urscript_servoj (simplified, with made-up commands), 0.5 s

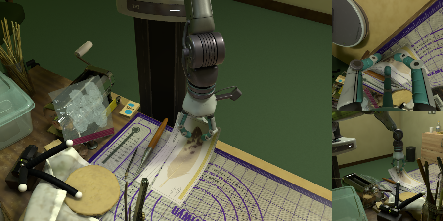R joints -28 66 77 37 29, 456 210 51, 1 0 -100, 100 -3 1, 29, tips 0 -21 123, 18 11 123, -18 11 123. Torso joints 641. Camera 988 254 618, -71 -16 -68, -22 98 0
servoj([-0.4855, 1.1458, 1.3397, 0.6495, 0.5122])
rq_move(193)
set_thumb([0.000, -0.021, 0.123])
set_index([0.018, 0.011, 0.123])
set_middle([-0.018, 0.011, 0.123])
set_torso([0.641])

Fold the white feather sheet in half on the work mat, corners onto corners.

servoj([-0.4848, 1.1470, 1.3347, 0.6568, 0.5116])
rq_move(208)
set_thumb([0.000, -0.003, 0.121])
set_index([0.038, 0.022, 0.125])
set_middle([-0.006, 0.003, 0.122])
